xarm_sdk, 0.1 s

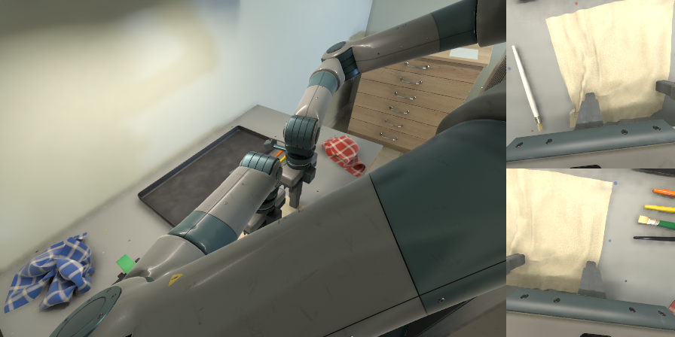R 410 94 795, 0 -1 -100, -2 -100 1, 0. L 407 260 795, 0 0 -100, -1 -100 0, 0. Base. Camera 194 531 1378, 48 -56 -67, -79 -61 -5
right.set_servo_cartesian([409.6, 93.9, 794.6, 179.6, -0.2, -1.0])
right.set_gripper_position(0)
left.set_servo_cartesian([406.5, 260.2, 795.3, -179.8, 0.1, -0.8])
left.set_gripper_position(0)
base.move(0.0, 0.0, 0.0)

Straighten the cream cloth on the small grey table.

right.set_servo_cartesian([410.1, 93.9, 793.7, 179.8, 0.3, -1.0])
left.set_servo_cartesian([406.4, 259.7, 795.0, -179.9, 0.0, -0.9])
